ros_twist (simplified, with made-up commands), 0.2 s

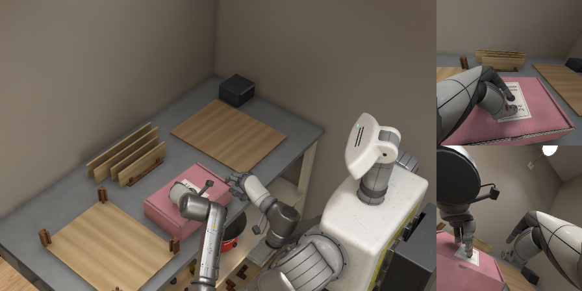R 517 -47 172, 83 -12 -55, 54 -9 84, 8, tips 16 33 134, 16 68 136, 7 47 80, -11 44 71. L 635 7 92, 8 -67 -74, -100 -10 -2, 11, tips 15 -32 135, 16 -70 136, 7 -47 80, -11 -43 71. Base. Camera -221 997 1501, 45 -59 -67, -78 -63 4

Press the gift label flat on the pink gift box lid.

right_twist: {linear: {x: 0.000, y: 0.000, z: 0.000}, angular: {x: 0.00, y: 0.00, z: 0.00}}
right_gripper: {position: 0.009}
right_thumb: {thumb_x: 0.000, thumb_y: 0.000, thumb_z: 0.000}
right_index: {index_x: 0.000, index_y: 0.000, index_z: 0.000}
right_middle: {middle_x: 0.000, middle_y: 0.000, middle_z: 0.000}
right_ring: {ring_x: 0.000, ring_y: 0.000, ring_z: 0.000}
left_twist: {linear: {x: 0.001, y: 0.002, z: 0.002}, angular: {x: -0.01, y: -0.14, z: -0.01}}
left_gripper: {position: 0.011}
left_thumb: {thumb_x: 0.000, thumb_y: 0.000, thumb_z: 0.000}
left_index: {index_x: 0.000, index_y: 0.000, index_z: 0.000}
left_middle: {middle_x: 0.000, middle_y: 0.000, middle_z: 0.000}
left_ring: {ring_x: 0.000, ring_y: 0.000, ring_z: 0.000}
cmd_vel: {linear: {x: 0.000, y: 0.000}, angular: {z: 0.00}}
